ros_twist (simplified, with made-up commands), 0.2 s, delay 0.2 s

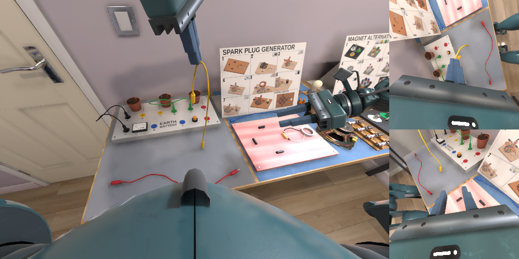R 404 -277 157, 22 80 -56, 97 -26 1, 36. L 397 -1 339, 23 -25 -94, -88 37 -31, 0. Base. Head 0 49. Camera 107 0 441, 66 0 -75, 0 -100 0

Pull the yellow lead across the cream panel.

right_twist: {linear: {x: 0.000, y: 0.000, z: 0.000}, angular: {x: 0.00, y: 0.00, z: 0.00}}
right_gripper: {position: 0.036}
left_twist: {linear: {x: 0.008, y: -0.074, z: 0.000}, angular: {x: 0.01, y: -0.04, z: -0.15}}
left_gripper: {position: 0.000}
cmd_vel: {linear: {x: -0.014, y: 0.010}, angular: {z: 0.17}}
head: {pan: 0.00, tilt: 0.00}
